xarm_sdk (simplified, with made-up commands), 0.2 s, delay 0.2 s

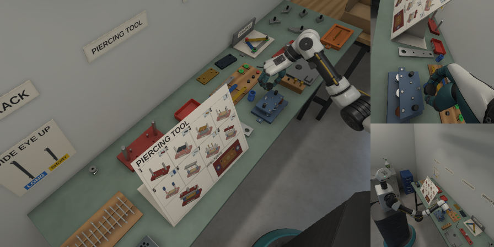R 563 -420 110, -1 1 -100, 69 72 0, 25, tips 15 28 124, 24 67 125, 6 68 125, -10 42 56, -22 41 51. Base. Camera 397 401 917, 35 -46 -82, -82 -58 -2
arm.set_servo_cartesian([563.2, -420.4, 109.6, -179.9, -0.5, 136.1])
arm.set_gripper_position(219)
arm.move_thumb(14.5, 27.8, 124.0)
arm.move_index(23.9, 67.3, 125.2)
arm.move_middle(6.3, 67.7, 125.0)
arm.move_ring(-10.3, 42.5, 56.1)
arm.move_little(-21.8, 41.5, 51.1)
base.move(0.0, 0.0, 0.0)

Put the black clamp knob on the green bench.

arm.set_servo_cartesian([577.2, -466.3, 109.6, -179.8, -0.3, 111.7])
arm.set_gripper_position(81)
arm.move_thumb(18.4, 61.2, 110.0)
arm.move_index(21.2, 49.0, 119.1)
arm.move_middle(5.7, 50.5, 117.8)
arm.move_ring(-10.6, 42.8, 55.9)
arm.move_little(-21.0, 40.6, 52.0)
base.move(-0.1, -0.1, 0.0)
